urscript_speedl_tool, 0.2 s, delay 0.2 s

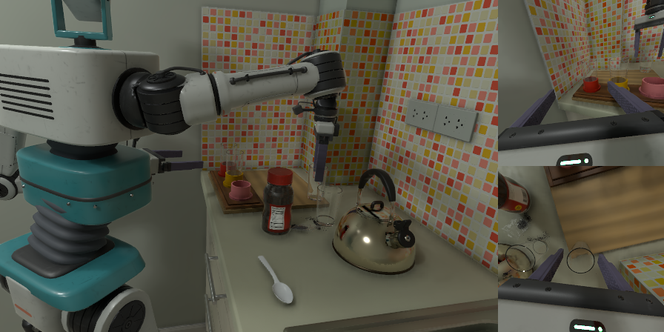R 234 334 972, 0 100 0, 13 0 99, 84. L -189 338 1064, 76 13 63, 64 1 -77, 128. Base. Camera 437, 2 32 95, 100 -5 0

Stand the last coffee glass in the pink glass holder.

speedl(in_tool([0.000, 0.000, 0.000, 0.00, 0.00, 0.00]), a=5) # right
rq_move(147) # right
speedl(in_tool([0.000, 0.000, 0.000, 0.00, 0.00, 0.00]), a=5) # left
rq_move(0) # left
set_base([0.000, 0.000, 0.00])
